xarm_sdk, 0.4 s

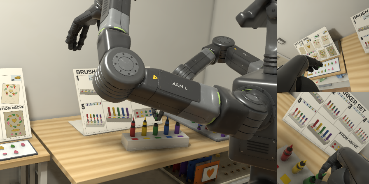R 462 -86 124, 2 -1 -100, 93 -36 2, 3, tips 16 33 124, 16 58 125, 7 45 63, -10 43 56, -22 42 50. L 499 283 417, 0 0 -100, -100 0 0, 96, tips 15 12 123, 21 -106 124, 4 -106 125, -13 -107 122, -28 -104 102. Base. Camera -176 999 543, 55 -80 -25, -81 -58 8
right.set_servo_cartesian([461.6, -85.8, 123.8, 178.8, -0.1, 69.1])
right.set_gripper_position(28)
right.move_thumb(15.7, 33.2, 123.9)
right.move_index(16.2, 58.1, 125.2)
right.move_middle(6.9, 44.7, 62.7)
right.move_ring(-10.0, 42.5, 56.0)
right.move_little(-22.0, 42.0, 50.5)
left.set_servo_cartesian([499.1, 282.6, 416.8, 179.9, 0.0, -90.0])
left.set_gripper_position(850)
left.move_thumb(15.0, 12.0, 123.1)
left.move_index(21.1, -105.7, 124.2)
left.move_middle(4.0, -106.2, 125.3)
left.move_ring(-12.6, -106.9, 121.5)
left.move_little(-28.2, -104.4, 102.2)
base.move(0.0, 0.0, 0.0)

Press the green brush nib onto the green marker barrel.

right.set_servo_cartesian([461.1, -86.1, 115.2, 178.8, -0.1, 69.1])
right.set_gripper_position(0)
right.move_thumb(17.1, 50.5, 118.3)
right.move_index(19.1, 41.5, 118.8)
right.move_middle(6.8, 44.8, 63.2)
right.move_ring(-10.1, 42.7, 55.8)
right.move_little(-21.5, 41.5, 50.8)
left.set_servo_cartesian([498.7, 282.6, 417.5, 179.9, 0.1, -90.0])
base.move(0.1, 0.0, 0.0)
